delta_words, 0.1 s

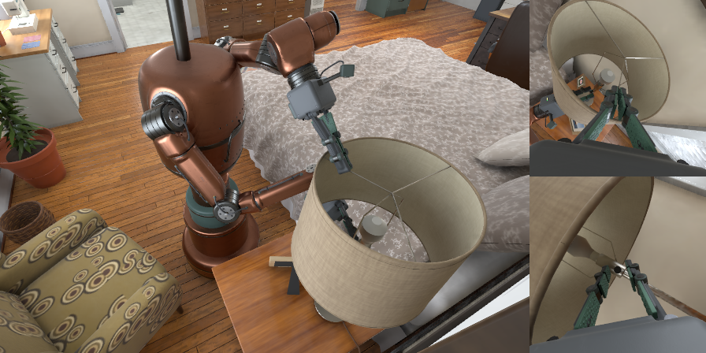R 237 691 401, 7 -31 -95, -63 72 -28, 35. L 168 405 416, 45 69 -57, -53 -30 -79, 3. Camera 1079, 0 73 68, 100 -1 0

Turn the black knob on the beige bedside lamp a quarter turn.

R up 1 near 2 L left 1 up 1 away 1 tipaway 0 close 3
